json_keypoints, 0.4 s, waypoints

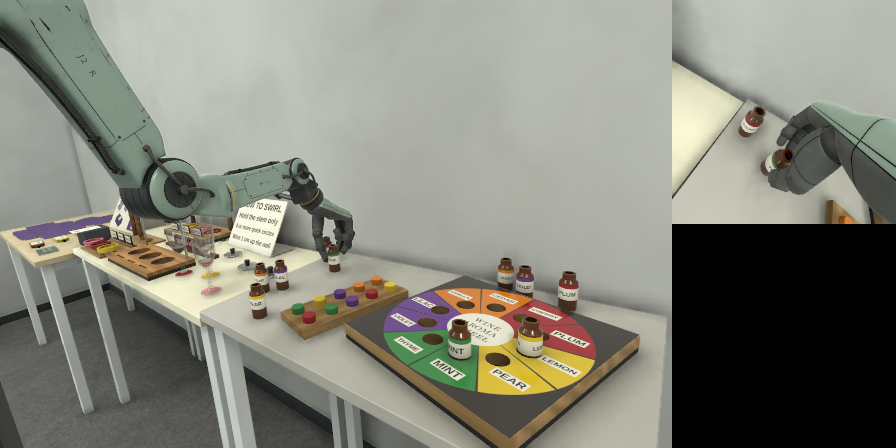R 692 -170 62, 0 0 -100, 85 -53 0, 41, tips 20 25 149, 31 86 150, 8 85 150, -14 48 80. Base. Camera -243 -503 384, 92 31 -24, 30 -95 -8
{"arm": {"points": [691.6, -170.4, 181.5, 665.7, -154.2, 61.5, 717.5, -186.5, 61.5], "thumb": [19.6, 25.3, 149.0], "index": [30.6, 85.6, 149.9], "middle": [8.2, 85.1, 149.8], "ring": [-13.5, 48.4, 79.7]}, "base": [0.0, 0.0, 0.000]}

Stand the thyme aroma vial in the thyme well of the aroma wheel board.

{"arm": {"points": [691.8, -169.8, 179.5, 672.4, -158.0, 59.5, 710.8, -182.7, 59.6], "thumb": [19.6, 33.5, 149.1], "index": [30.6, 77.4, 149.9], "middle": [8.2, 76.9, 149.8], "ring": [-13.5, 48.6, 79.2]}}
